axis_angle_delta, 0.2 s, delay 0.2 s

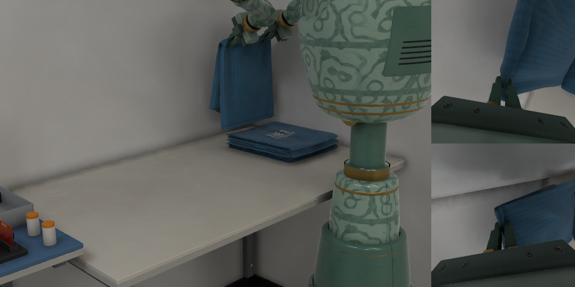R 768 -100 397, 83 20 -52, -49 -17 -86, 7. L 708 77 397, 83 20 -52, -49 -18 -85, 9. Base. Camera -1266 1029 614, 88 -39 -27, -41 -91 -2

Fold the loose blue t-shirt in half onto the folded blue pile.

right position: 0.1 0.0 0.0; rotation: 0.58 -0.78 -0.23 0.2; gripper: 0.4
left position: 0.2 0.0 0.0; rotation: 0.56 -0.79 -0.25 0.2; gripper: 0.6
